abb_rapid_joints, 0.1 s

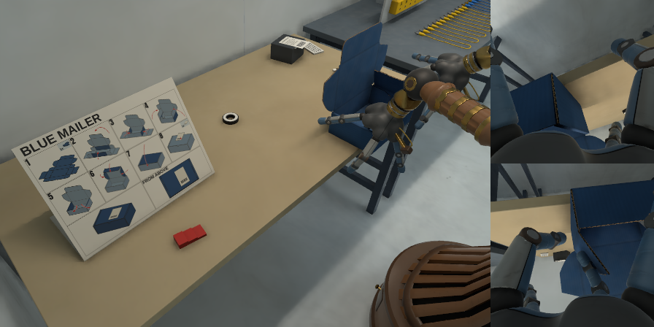R joints -20 -28 3 117 -4 -46 -24, 504 -152 107, 68 12 -73, 50 64 58, 34, tips 0 -28 179, 146 0 158, 0 26 178, -144 0 160. L joints -22 -13 0 101 -14 -70 -42, 510 130 15, 37 10 -92, -38 92 -5, 170, tips 0 95 179, 146 0 158, 0 -95 179, -146 0 158. Torso joints 579. Base. Camera 129 984 748, 54 -51 -68, -69 -72 -1
T_ROB_R: MoveAbsJ [-19.5,-28.0,3.5,116.6,-4.3,-45.5,-24.4], vmax, fine, tool0;
T_ROB_R: g_MoveTo 34.3;
T_ROB_R: Set_thumb [0.0,-28.1,178.9];
T_ROB_R: Set_index [145.8,0.1,157.6];
T_ROB_R: Set_middle [0.0,25.8,178.2];
T_ROB_R: Set_ring [-143.6,-0.2,159.7];
T_ROB_L: MoveAbsJ [-22.3,-12.7,-0.5,100.8,-14.5,-70.4,-41.6], vmax, fine, tool0;
T_ROB_L: g_MoveTo 170.2;
T_ROB_L: Set_thumb [0.0,95.0,179.1];
T_ROB_L: Set_index [146.1,0.2,157.5];
T_ROB_L: Set_middle [0.0,-94.8,179.0];
T_ROB_L: Set_ring [-145.8,-0.3,157.8];
Set_torso [578.9];
Set_base [0.0,0.0,0.0];

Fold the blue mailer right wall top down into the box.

T_ROB_R: MoveAbsJ [-19.3,-24.7,-1.2,115.5,-14.6,-52.0,-24.0], vmax, fine, tool0;
T_ROB_R: g_MoveTo 35.9;
T_ROB_R: Set_thumb [0.0,-27.9,178.8];
T_ROB_R: Set_index [146.1,0.0,157.0];
T_ROB_R: Set_middle [1.0,27.1,179.5];
T_ROB_R: Set_ring [-146.9,-0.2,156.5];
T_ROB_L: MoveAbsJ [-22.8,-11.4,-1.2,98.7,-16.7,-72.6,-41.2], vmax, fine, tool0;
T_ROB_L: g_MoveTo 167.4;
T_ROB_L: Set_index [145.4,0.2,157.6];
T_ROB_L: Set_middle [10.0,-91.9,180.4];
T_ROB_L: Set_ring [-145.9,-0.4,157.7];
Set_base [-0.1,0.1,0.0];
